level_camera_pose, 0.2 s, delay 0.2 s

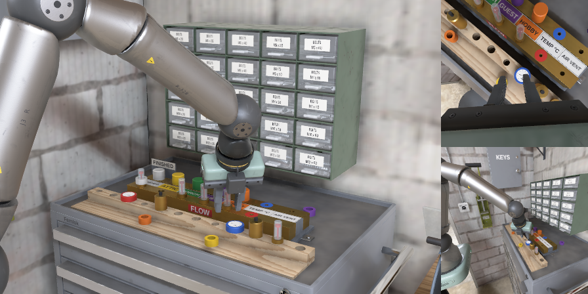R 14 413 1008, -8 90 43, 98 -1 19, 29. Camera 493, 0 28 96, 100 0 0
R504603502492590543598499519029

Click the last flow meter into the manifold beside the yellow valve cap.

R518601494498599515598499519029
